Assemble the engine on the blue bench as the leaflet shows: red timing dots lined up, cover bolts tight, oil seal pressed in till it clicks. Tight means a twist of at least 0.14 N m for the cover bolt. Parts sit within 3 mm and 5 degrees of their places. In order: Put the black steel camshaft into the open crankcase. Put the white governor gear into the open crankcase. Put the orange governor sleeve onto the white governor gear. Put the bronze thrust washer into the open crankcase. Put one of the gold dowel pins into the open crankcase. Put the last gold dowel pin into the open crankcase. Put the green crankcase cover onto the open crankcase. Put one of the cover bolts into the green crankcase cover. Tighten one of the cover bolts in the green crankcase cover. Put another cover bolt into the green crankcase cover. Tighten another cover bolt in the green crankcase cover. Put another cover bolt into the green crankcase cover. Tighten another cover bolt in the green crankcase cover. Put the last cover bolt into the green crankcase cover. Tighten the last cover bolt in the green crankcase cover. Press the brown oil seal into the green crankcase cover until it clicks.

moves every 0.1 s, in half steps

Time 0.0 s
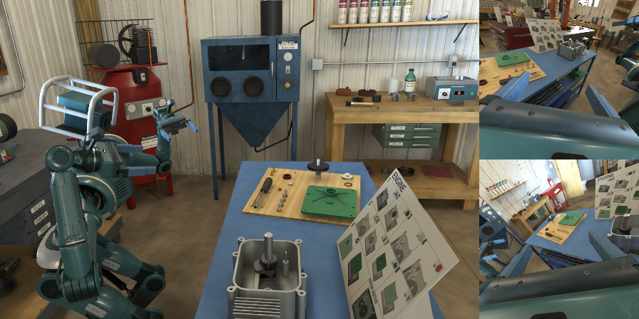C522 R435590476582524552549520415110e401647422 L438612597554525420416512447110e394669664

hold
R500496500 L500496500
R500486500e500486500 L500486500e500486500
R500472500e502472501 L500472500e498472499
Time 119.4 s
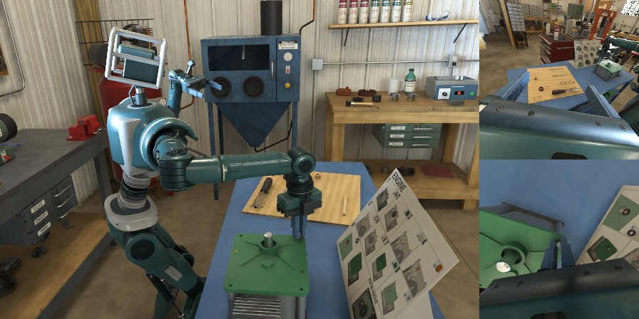C522 R535642456500600500594500534009e461585443 L467576636578525443439512422110e402633684

R500500500503612499500
R500500500503612499500
R500500500500610500500
R500500500502610501500
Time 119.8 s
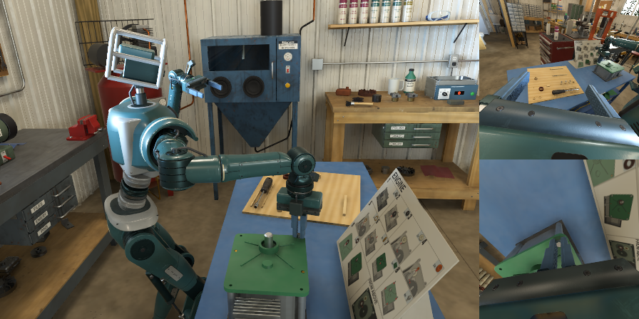C522 R536642456500600500589500455009e461585443 L467576636578525443439512422110e402633684

R500500500502610501500e500500500
R500500500502612501500
R499500502500612500500
R499500502500612500500
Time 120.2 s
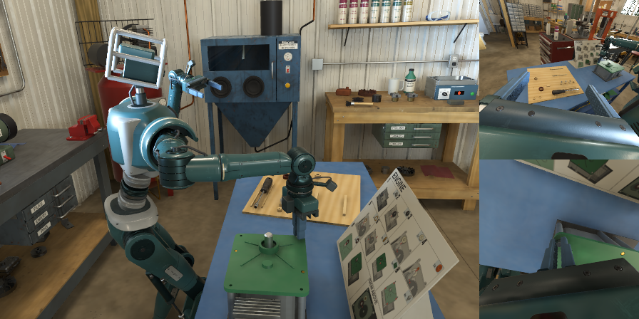C522 R536642456500600500527500404009e461584443 L467576636578525443439512422110e402633684

R499500502502610501500e502496501
R499500502502610501500
R499500502502610501500
R499500502503612499500e500500500
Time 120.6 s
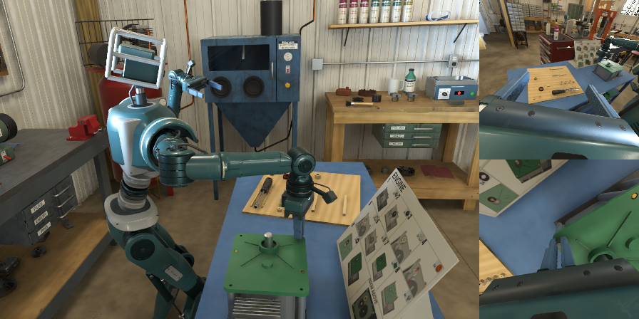C522 R536642456500600500448500414009e461582444 L467576636578525443439512422110e402633684

R499500502503612499500
R499500502502610501500
R499500502502610501500
R501500503503612499500e500498500
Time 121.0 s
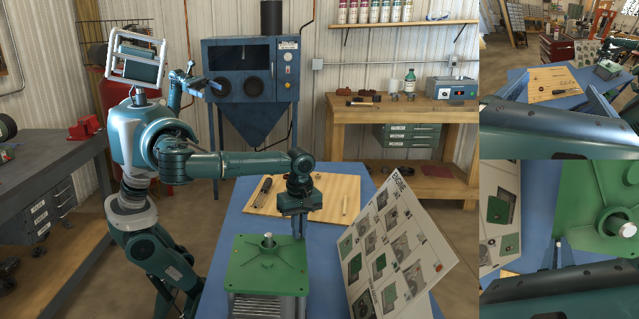C522 R535642456500600500402500480009e461581444 L467576636578525443439511422110e402633684

R501500503503612499500
R501500503503610499500
R501500503503610499500
R501500503502604501510e500502500
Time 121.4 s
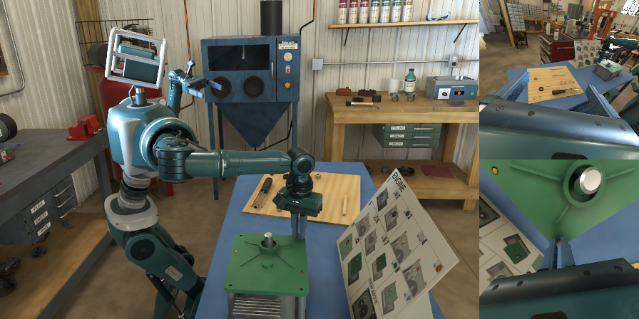C522 R535642456500600500418500558010e461580444 L467576636578525443439512422110e402633684

R501500503502566501507
hold
R500500500501504498500
R500500500500494500500
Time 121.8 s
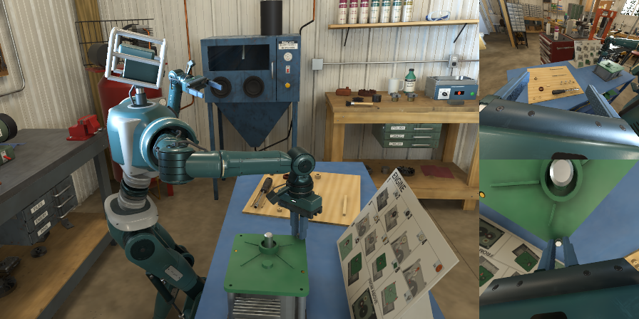C522 R536642456500600501431500572016e461581444 L467576636578525443439512422110e402633684

R498500499500456500500
R501500498500414500500
R500500500498394499500
R500500500498392499500
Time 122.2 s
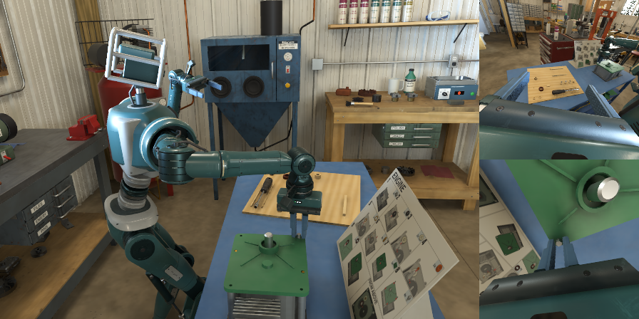C522 R535642456500600501402500519016e461581444 L467576636578525443439512422110e402633684

R500500500498392499500e497508498
R500500500498392499500
R500500500500390500500
R500500500497392501500
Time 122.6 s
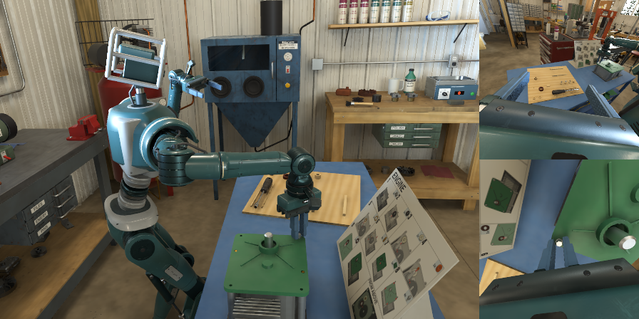C522 R535642456500600501418500442016e461582444 L467576636578525443439512422110e402633684

R500500500498392499500e501508498
R500500500498390499500
R500500500498390499500
R500500500497392501500
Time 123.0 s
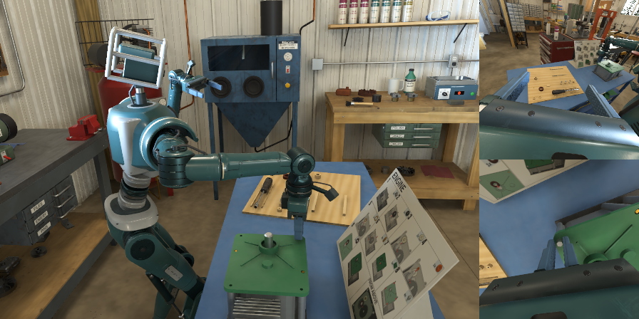C522 R535642456500600500485500401016e461583443 L467576636578525443439512422110e402633684

R500500500499392502500e503510499
R500500500500392500500
R500500500500392500500
R498500499498392499500
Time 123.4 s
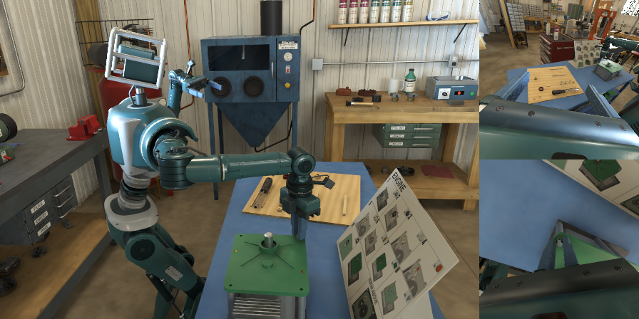C522 R535642456500600500561501420016e461584443 L467576636578525443439512422110e402633684

R500500500498392499500
R500500500500390500500e503506499
R500500500500390500500
R500500500498390499500
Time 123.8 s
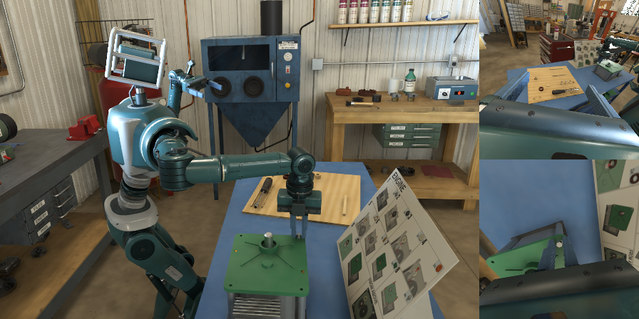C522 R535642456500600501599500489016e461585443 L467576636578525443439512422110e402633684

R500500500498392499500
R500500500498392499500e503508499
R501500498500392500500
R500500500499392502500
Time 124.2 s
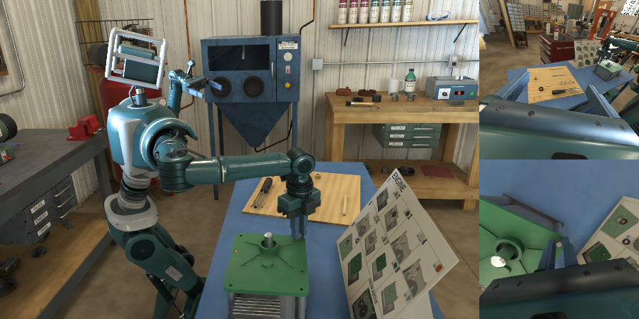C522 R536642456500600501577499564016e461586443 L467576636578525443439512422110e402633684

R500500500497390501500
R500500500498398499500
R500500500500436500500e498506499
R500500500500476500500
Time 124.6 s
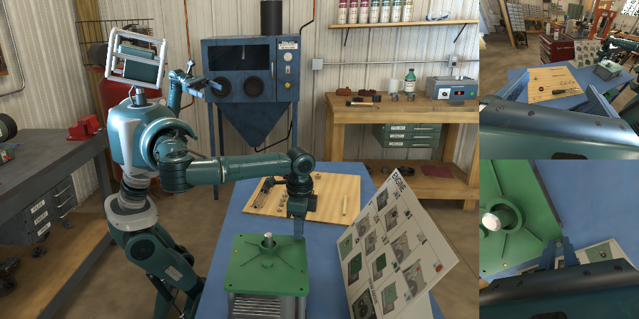C522 R535642456500600501528499596016e461586443 L467576636578525443439512422110e402633684

hold
hold
R500500500500500500484
hold
hold
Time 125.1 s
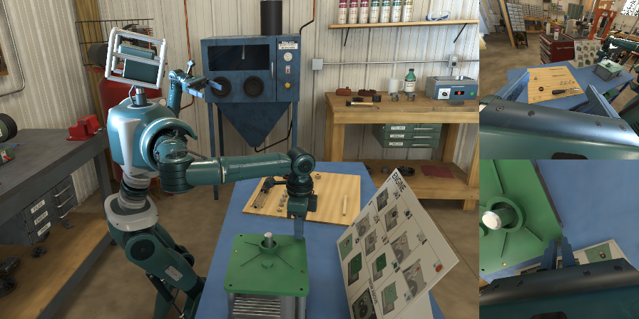C522 R535642456500600500528500596010e461586443 L467576636578525443439512422110e402633684

hold
R500500500500508500500
R500500500500546500500
R500500500500586500500
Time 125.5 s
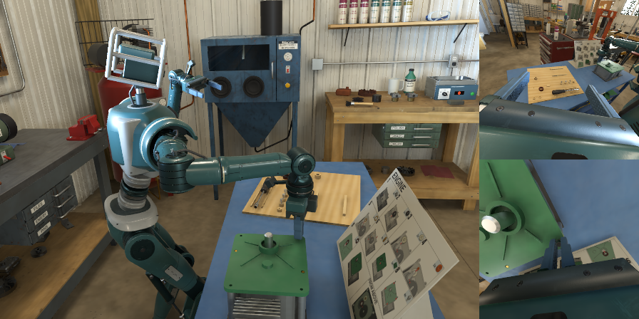C522 R535642456500600500541500591009e461586443 L467576636578525443439512422110e402633684

R500500500502604501500
R500500500503608499500e498504499
R500500500501610498500
R500500500500610500500
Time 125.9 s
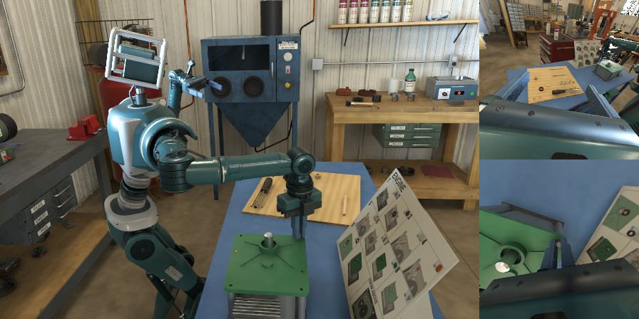C522 R535642456500600500594500535009e461586443 L467576636578525443439512422110e402633684

R500500500502608501500
R500500500502608501500
R500500500503610499500
R499500502501610498500e500498500
